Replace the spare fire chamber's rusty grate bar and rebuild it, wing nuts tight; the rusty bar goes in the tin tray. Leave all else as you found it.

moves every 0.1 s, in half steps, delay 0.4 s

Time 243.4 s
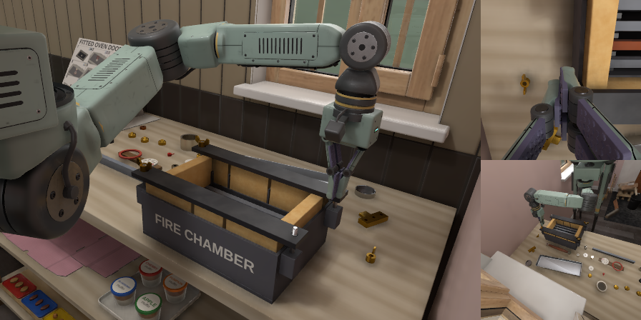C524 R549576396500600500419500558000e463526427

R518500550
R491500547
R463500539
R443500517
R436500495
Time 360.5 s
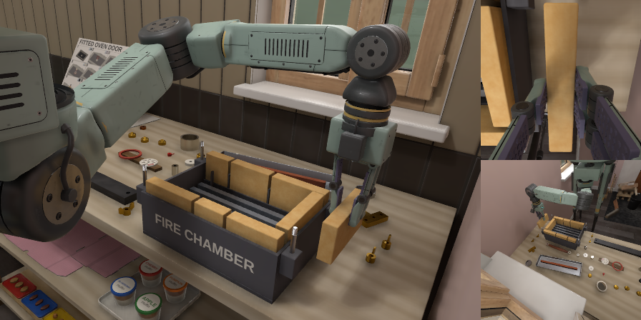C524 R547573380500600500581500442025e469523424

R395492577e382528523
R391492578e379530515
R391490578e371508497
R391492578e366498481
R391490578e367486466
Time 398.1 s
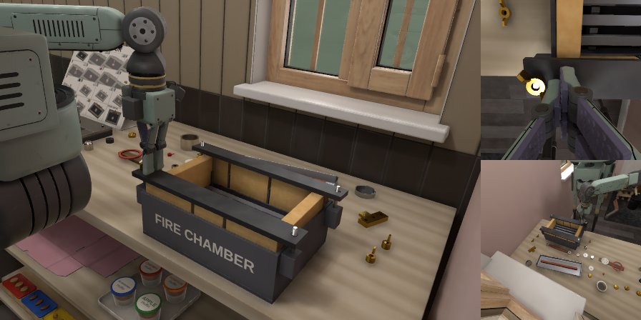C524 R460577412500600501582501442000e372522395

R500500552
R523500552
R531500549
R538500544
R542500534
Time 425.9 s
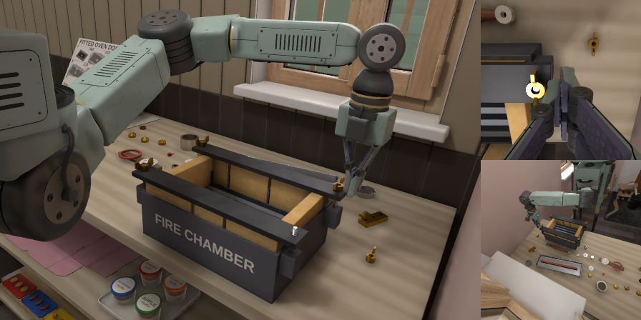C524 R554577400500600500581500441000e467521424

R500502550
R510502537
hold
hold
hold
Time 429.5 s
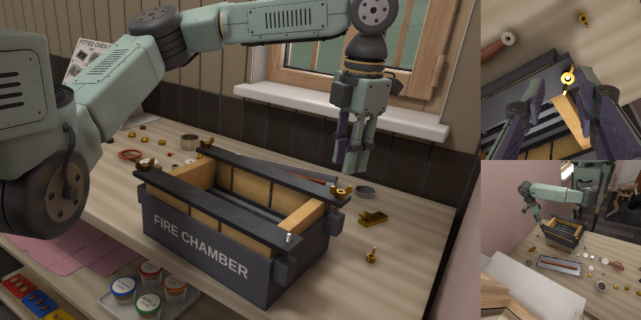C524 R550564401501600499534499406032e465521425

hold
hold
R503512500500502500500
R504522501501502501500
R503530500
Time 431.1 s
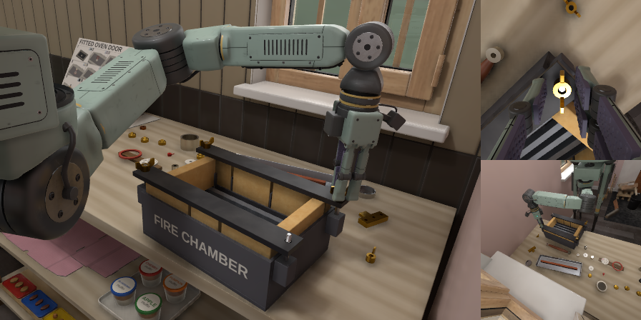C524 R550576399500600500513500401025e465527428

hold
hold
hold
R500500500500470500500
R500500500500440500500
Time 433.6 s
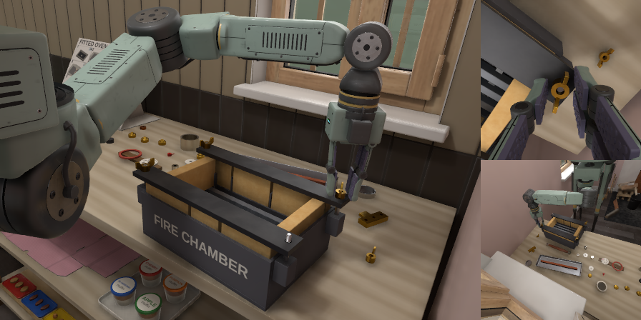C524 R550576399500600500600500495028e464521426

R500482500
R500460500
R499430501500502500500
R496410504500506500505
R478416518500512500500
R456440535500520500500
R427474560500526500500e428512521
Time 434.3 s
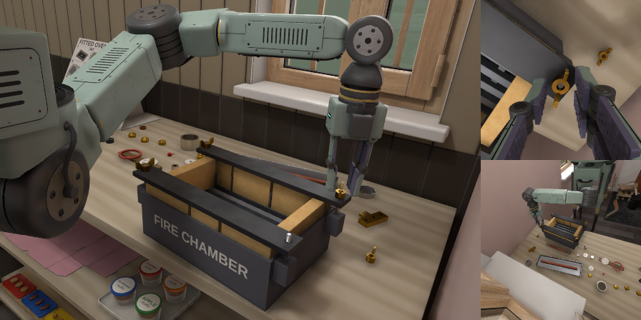C524 R550572399500600500600500496028e463519425

R410498575500530500500
R398512585499532501500
R396514584500532503500
R396514584501532501500
R395514585501534501500
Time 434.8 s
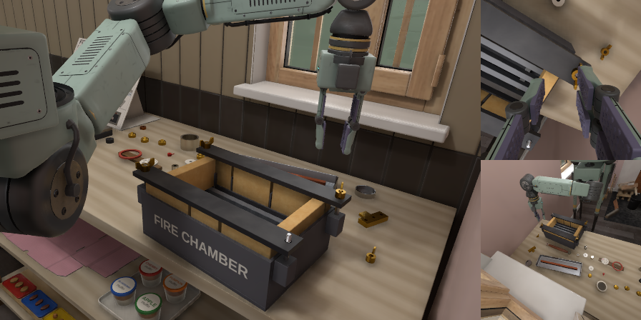C524 R542556405501600500598499482033e455514425

R398514585499532501500e401516492
R396514587500532503500e402512485
R395512585501532501500e406498475
R399516581501534501500e416504473
R413526572501530501500e431516479
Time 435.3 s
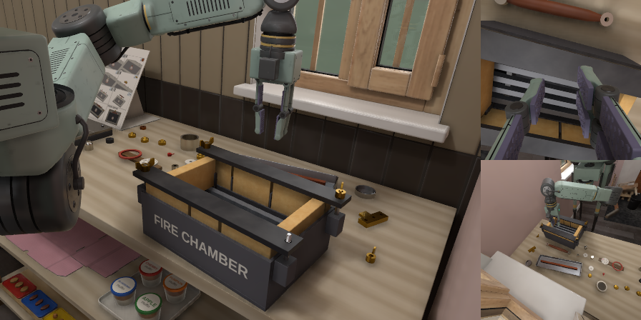C524 R515559427501600500589499455033e428523429

R435540554500526500500e451518484
R464546532500518500500e467502485
R485540513501510501500e481498491
R497522503501504501500
R500510500
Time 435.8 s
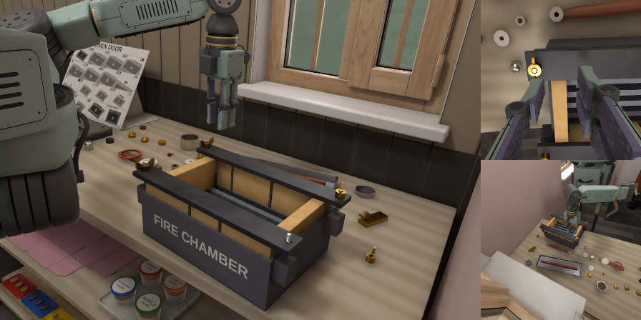C524 R489563447500600500574500432033e405526424

hold
hold
R501510499500496500500
R503520500500492500500
R501530501
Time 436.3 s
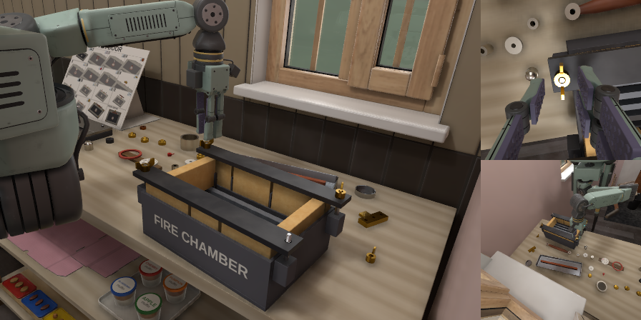C524 R484571452500600500567500426033e401527422

R500528500
R500518500
hold
R500502500
R500500500500500500468
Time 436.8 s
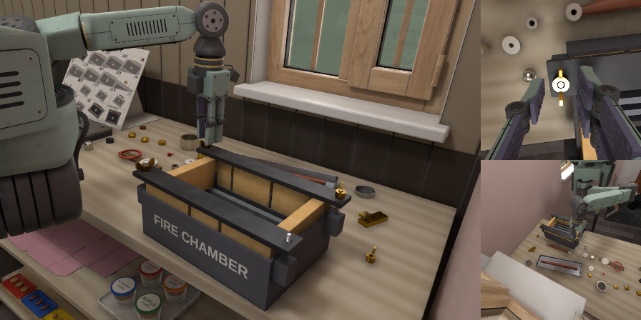C524 R485575452500600500570500428033e401528422

hold
hold
hold
hold
hold
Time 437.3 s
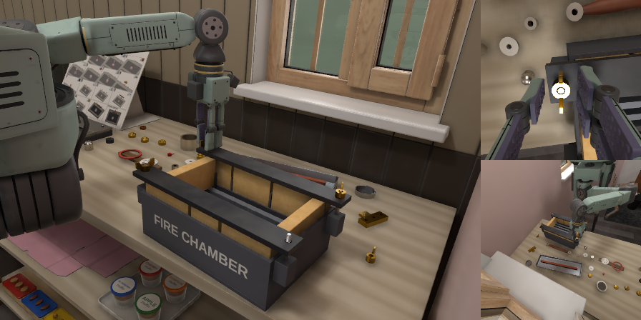C524 R485577452500600500570500428031e400529422

hold
hold
hold
hold
R500500500500472500500
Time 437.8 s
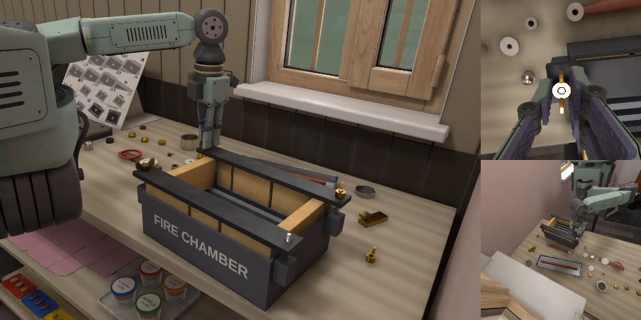C524 R485577452500600500570500428016e400529422

R500500500500446500500
R501500499500432500500
R501500499500430500500
R501500499500430500500
R501500499500432500500
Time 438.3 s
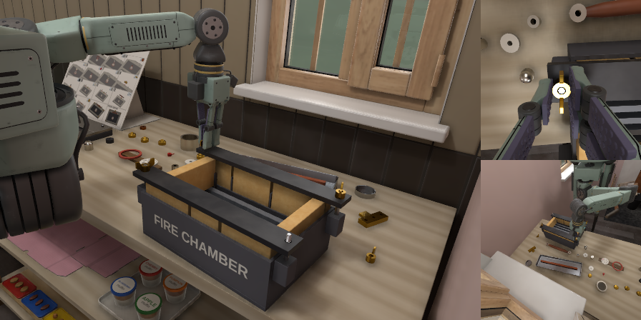C524 R485577452500600500578500437016e400529422

R501500499500432500500
R501500499500432500500
R503500500500432500500e500500500
R503500500500436500500e500514506
R503500500500458500500
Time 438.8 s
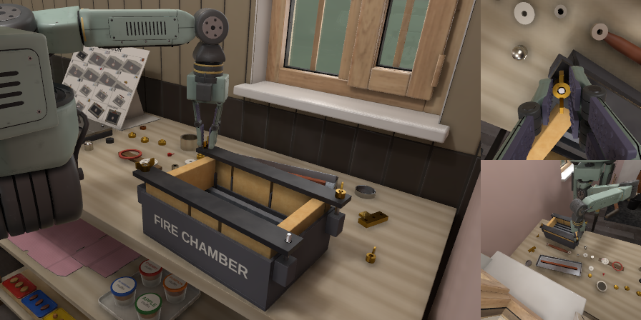C524 R484577452500600500600500493016e400523420

R503500500500482500500
hold
hold
R503500500500500500511
hold
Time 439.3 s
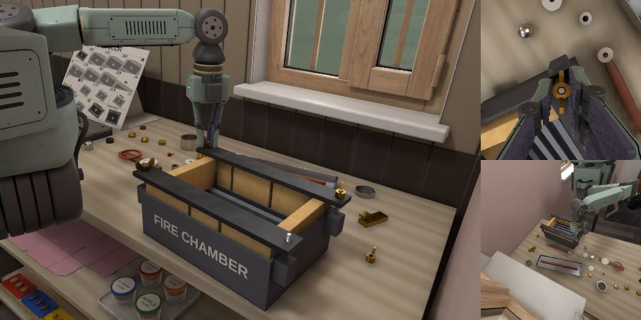C524 R484577452500600500591500541016e400523420

hold
hold
hold
hold
R500484500
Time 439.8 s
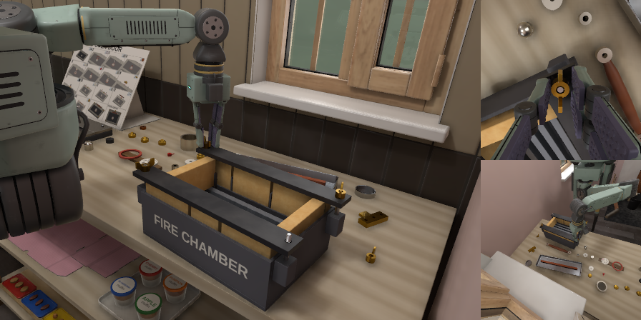C524 R485577452500600500591500542025e400522420

R500464500
R500434500500504500500
R497412497500510500505
R485414481500528500500
R469434463500548500500e474496484
R453470445500562500500
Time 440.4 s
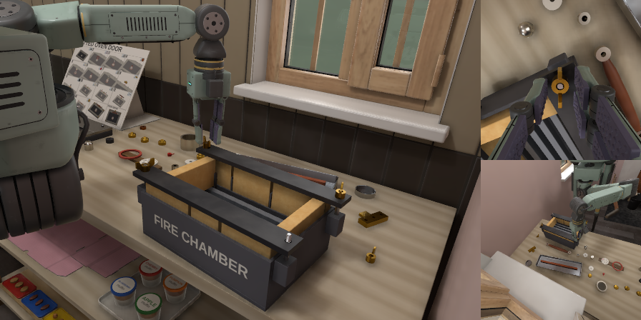C524 R485574452500600500591500542027e401521419

R441500431500570500500
R435518423499572501500
R434522418499572501500e430532461
R434524418499572501500e426518447
R435526420499572501500e429506436
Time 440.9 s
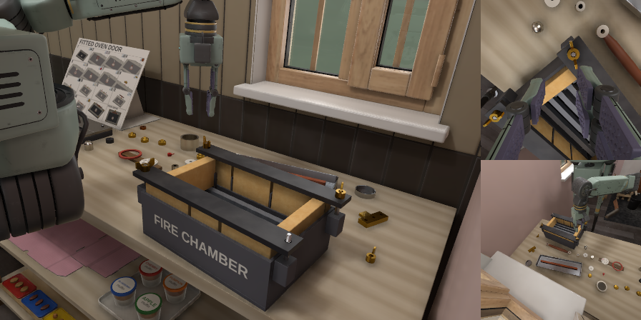C524 R479556445500600500599500513032e397517415

R444536431497568500500e439518445
R454548443497562500500e448518448
R474548467497544500500e467516468
R488538486499524501500
R497522497499510501500
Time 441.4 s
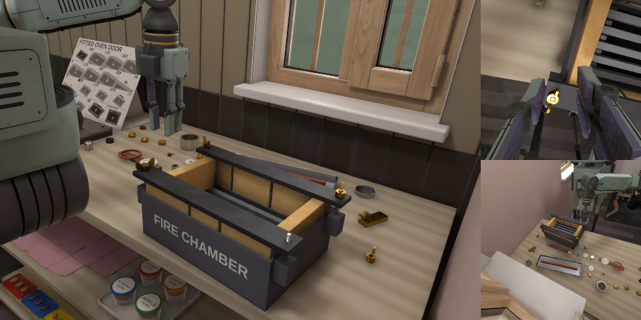C524 R463561425500600501588500452032e378524404

hold
R500502500
hold
R500498500
R503482500
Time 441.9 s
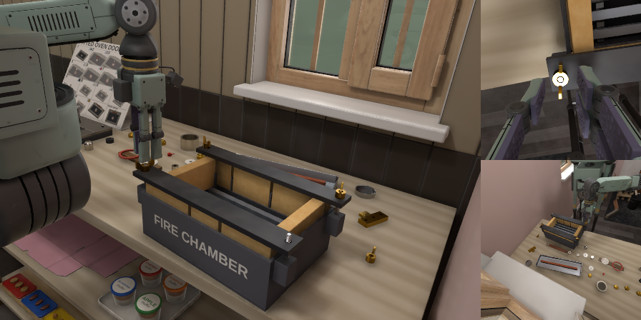C524 R457571417500600500567500426032e371528397

R508466497500498500510
R532456486
R559460476500496500500
R589480463500494500500
R610504456500492500500e590462565
R623516448499492499500e611480580
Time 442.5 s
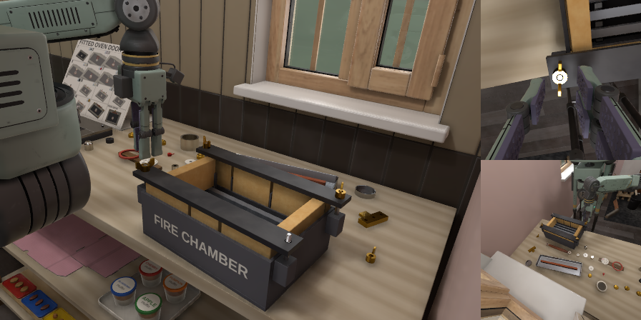C524 R457568417500600500567500426033e372526397

R626518448500494497500e624502587
R629516445500494497500e644518589
R627518447501492499500e649512572
R623518448500492500500e650514554
R623518448500492497500e650510534
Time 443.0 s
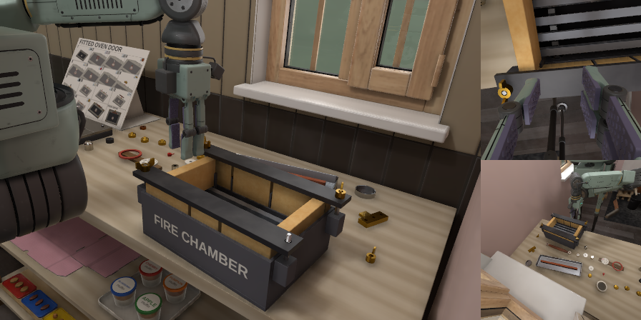C524 R480564408499600500571500430042e391515410

R623520448500494497500e646514523
R613522453500494497500e635524514
R581522466e598526507
R552524480500496497500
R522516494
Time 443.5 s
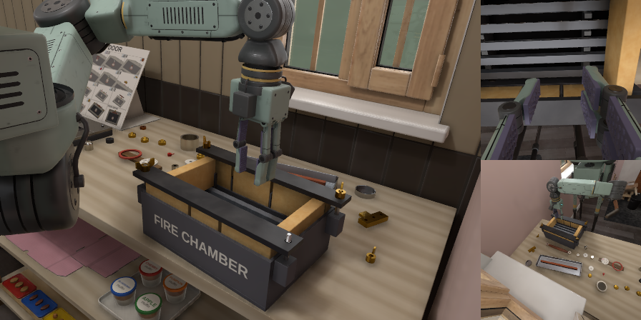C524 R512568394499600500575501434042e429518427

hold
hold
hold
R499510501
R499524501
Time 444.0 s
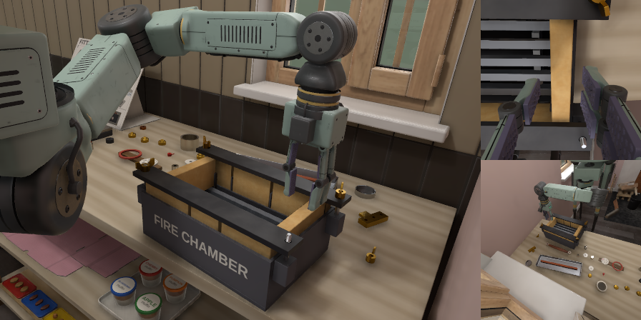C524 R531573387500600500578500437042e451521429

R499542501
R499552501
R500550500
R500534500
R500516500
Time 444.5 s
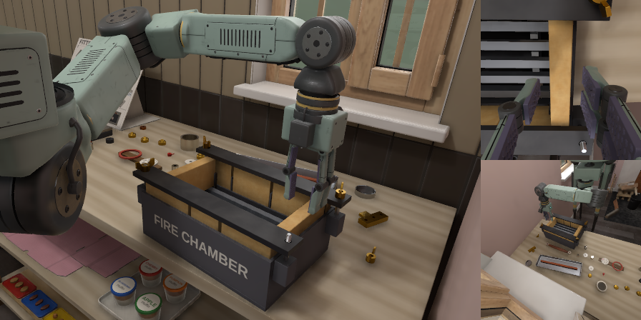C524 R530576387500600500578500437042e451522429

hold
hold
R500500500499500501460
R500500500499500501460
R500500500500500500460
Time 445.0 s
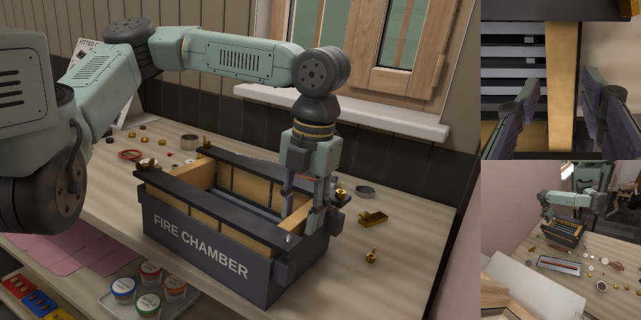C524 R530585387500600500578500437042e451526430

R500500500500500500463
hold
hold
hold
hold
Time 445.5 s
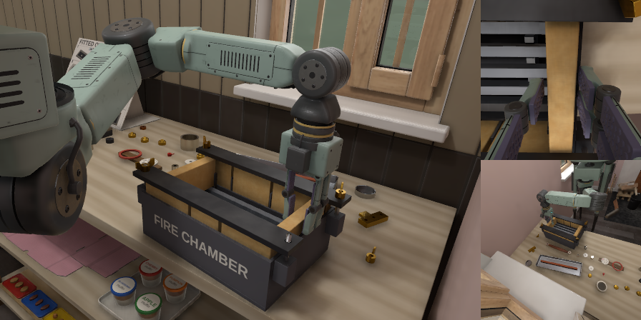C524 R530585387500600500578500437030e451526430

hold
hold
R499500499
R497500497
R496500496
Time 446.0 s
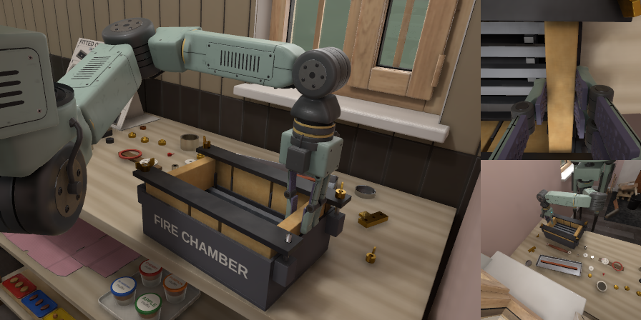C524 R530585387500600500578500437025e451526430

R494500495
hold
R499498499499500501500
R500500500
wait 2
R500500500499500501512
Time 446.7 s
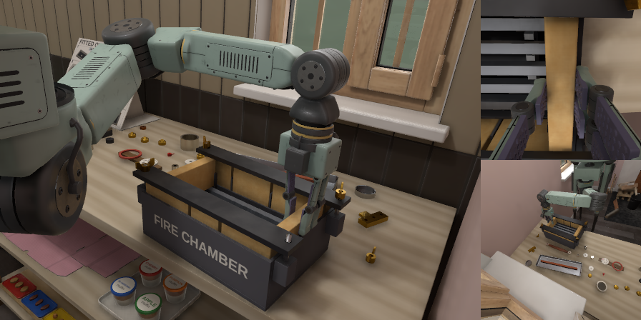C524 R530586386500600499578500437025e451526430

hold
hold
hold
hold
hold
hold
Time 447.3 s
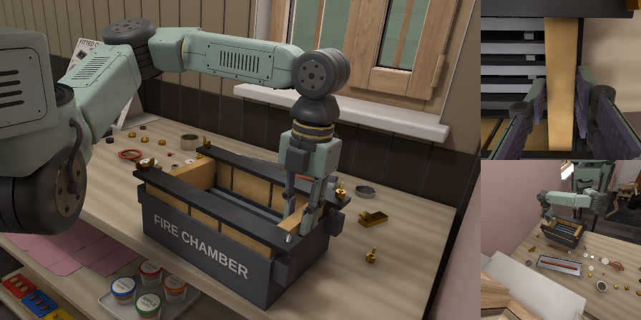C524 R530586386499600499578500437031e451526430

hold
R500484500501500499500
R500466500503500497500
R500434500
R504414501501496499489
R523416513500486500500e512466484
R543428527500478500500e528470482
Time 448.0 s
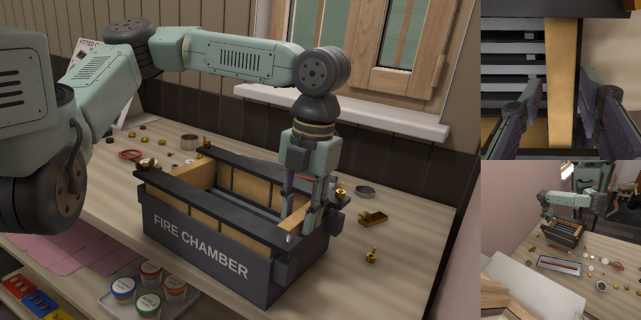C524 R530584386499600499578500437037e451526430

R565448539499472501500e545476482
R578464546500468500500e555480480
R573500545500470500500
R559532536503474500500
R536546523501482499500
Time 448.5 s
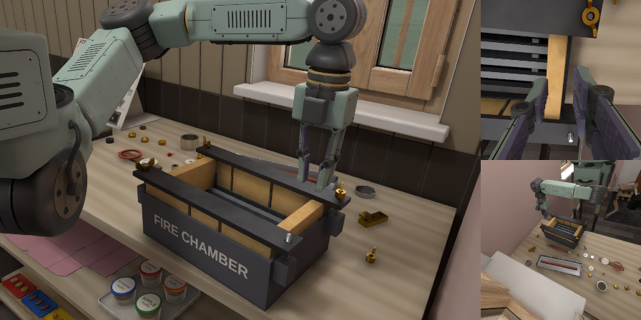C524 R535565390500600500584499446026e452518427

R516540509501488499500
R503526503
hold
R500502500
hold
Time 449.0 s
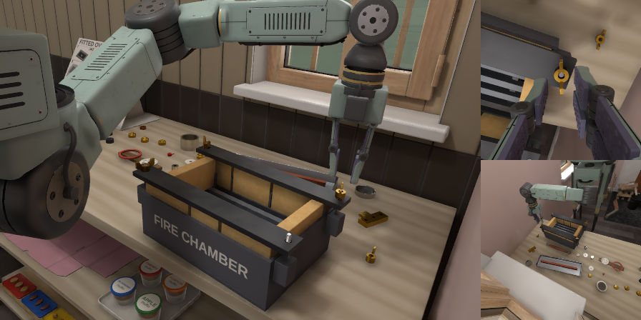C524 R550568399500600499594500465026e464517424

hold
R503502497
R508502497500500500474
R525504499
R538506500
R534516502
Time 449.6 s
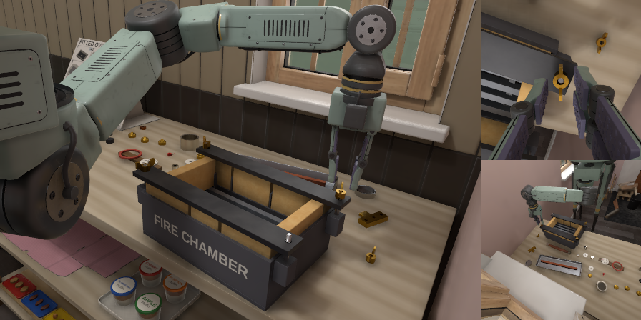C524 R550570399500600500594500467026e464518425

R520524502
R507526504
R500522503
R496514502
R497504500
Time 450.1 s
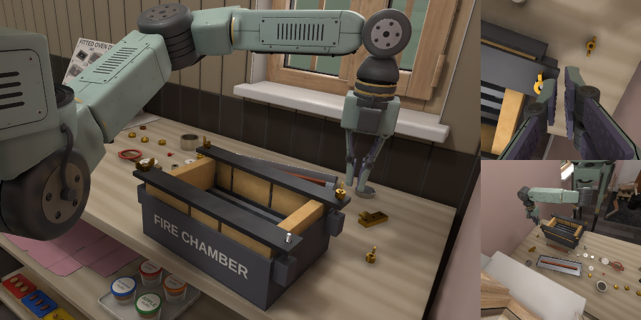C524 R556572399500600500594500467003e469519423

hold
hold
R494500480
R482500461
R465500456
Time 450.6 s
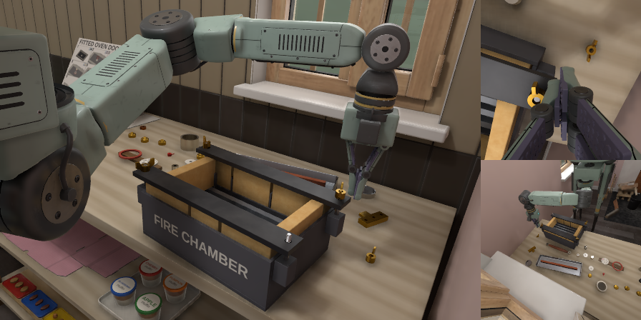C524 R556576399500600500594500467000e470521424

R451500465
R443502488
R442502509
R464500532
R487500551
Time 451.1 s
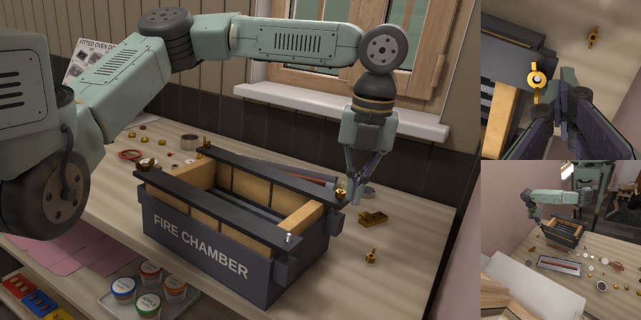C524 R553576393500600500594500467000e468520424

R509500558
R517502557e503516506
R526502552
R532502544
R543500519
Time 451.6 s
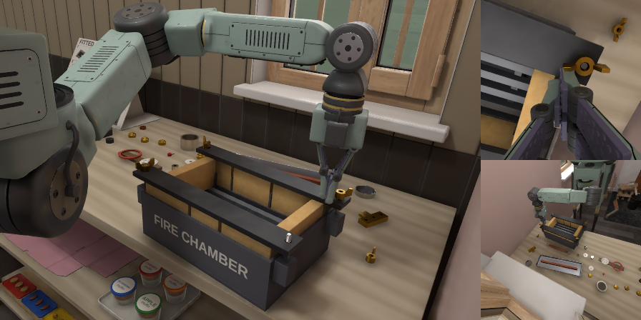C524 R543576396501600500594499466000e458520427

R552500489
R546500460
R531500444
R507500440
R487500444
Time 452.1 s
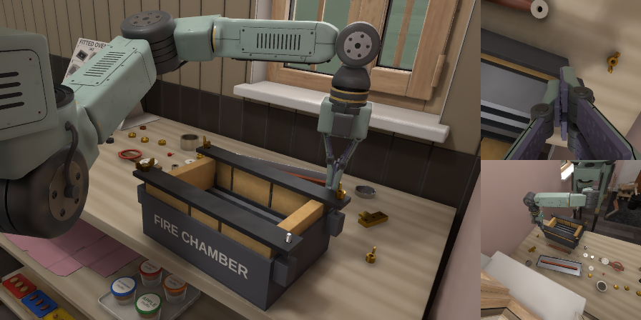C524 R550577408500600499594500467000e462523427

R467500453
R451500462
R442500486
R441500510
R464500535
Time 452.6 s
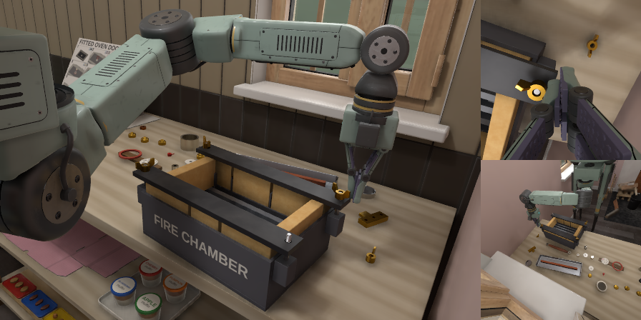C524 R555577396500600500594500467000e469521424

R489500550
R509502555
R517502557
R524500553e513516504
R531500543
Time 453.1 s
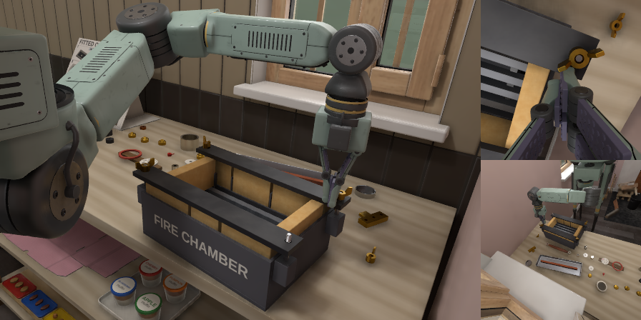C524 R543577394501600500594499466000e458520427

R543502519
R553502490
R546500460
R531500444
R507500440
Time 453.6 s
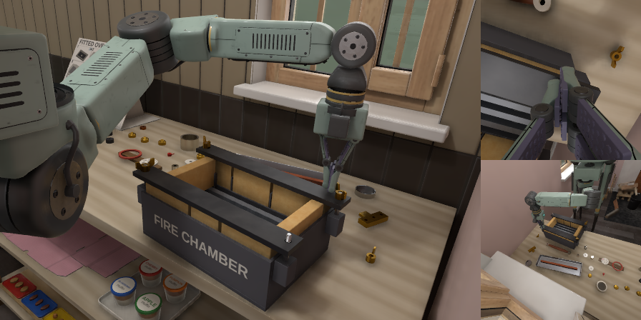C524 R547577407500600499594500467000e459523428

R487500444
R467500453
R451500462
R440500485
R442500509
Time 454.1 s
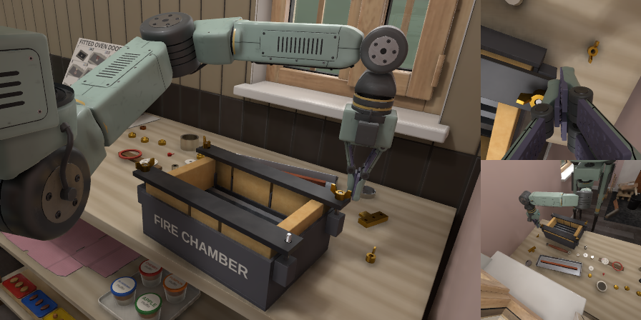C524 R556577398500600500594500467000e470522424

R464500535
R490500551
R509502558
R514498555
R509482534
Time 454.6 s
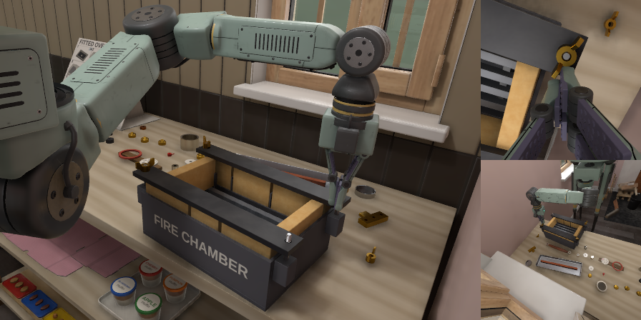C524 R544577391501600500594499466000e461520426

R504468507500500500532
R511466491
R522476482
R526490478
R523502478
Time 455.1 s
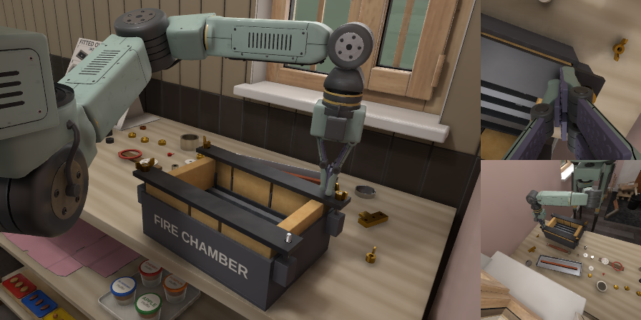C524 R544576403500600499594500467000e457521428

R514504485
hold
R500500500
hold
hold
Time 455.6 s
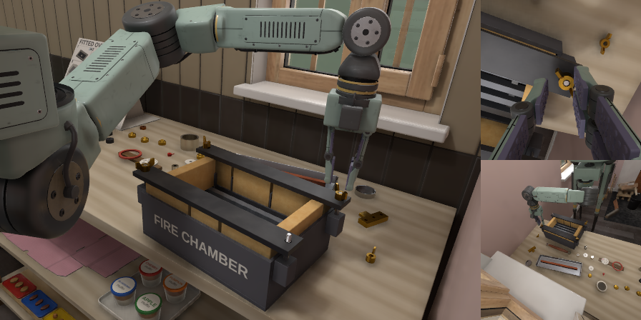C524 R549571399500600500594500467030e463519425

R500500500500492500500
R500500500500482500500
R500502500500466500500e501504501
R500502500500454500500e504520507
R500504500500444500500
R500504500501442501500e501500499
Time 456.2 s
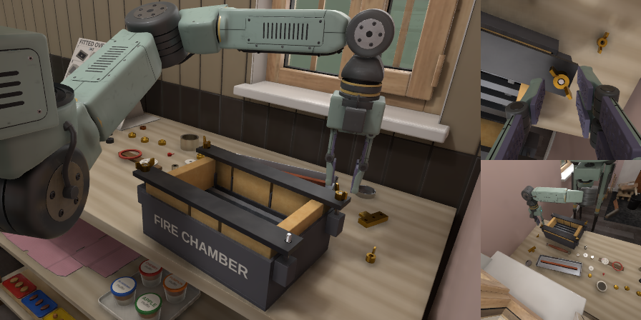C524 R550572399500600500595500468032e463519425

R500506500501452501500
R500512500500468500500
R500522500500482500500
R500528500500494500468
R500520500
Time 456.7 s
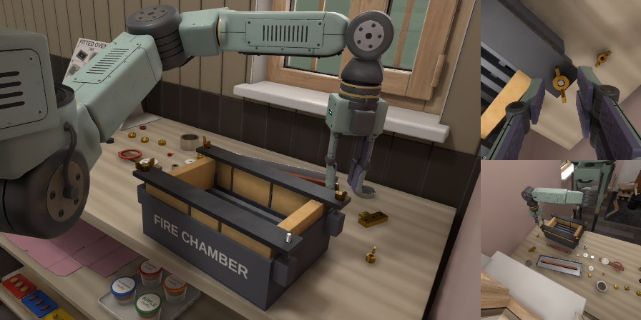C524 R550572399500600500600500508032e464520425

R500508500
R500500500
hold
hold
hold
